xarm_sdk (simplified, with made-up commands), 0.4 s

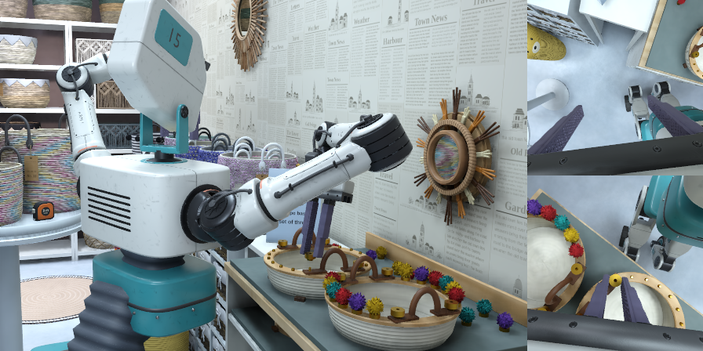R 300 -230 932, -26 -2 -97, -10 100 0, 24. L 327 296 1156, 0 0 -100, 0 -100 0, 128. Base. Camera -646 -1027 1274, 70 70 -14, 71 -70 2
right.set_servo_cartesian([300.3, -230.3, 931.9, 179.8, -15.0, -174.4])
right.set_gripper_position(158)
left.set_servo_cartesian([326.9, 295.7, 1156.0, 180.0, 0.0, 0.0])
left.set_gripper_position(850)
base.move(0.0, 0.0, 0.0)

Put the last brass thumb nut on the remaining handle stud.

right.set_servo_cartesian([303.4, -228.4, 916.3, 179.8, -15.0, -174.4])
right.set_gripper_position(0)
left.set_servo_cartesian([326.8, 295.8, 1156.0, 180.0, 0.0, 0.0])
